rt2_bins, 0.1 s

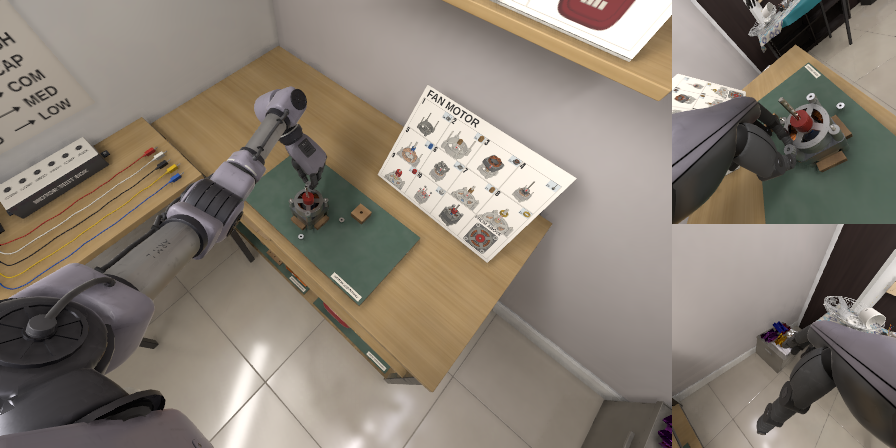R 404 -362 247, 31 13 -94, 38 -92 0, 96, tips 15 -12 123, 26 105 124, 5 106 125, -16 106 122, -40 102 103. L 523 444 103, 1 0 -100, -7 100 0, 3, tips 16 -34 123, 22 -60 125, 5 -44 63, -12 -43 56, -28 -40 51. Base. Head 43 63. Camera 206 43 834, 33 31 -89, 68 -73 0

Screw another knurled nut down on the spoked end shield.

0 128 128 128 128 128 128 0 128 128 128 128 128 128 128 128 128 128 128 128 128 128 128 128 128 128 128 128 128 255 128 128 128 128 128 128 128 128 128 128 128 128 128 128 128 128 128 128 128 128
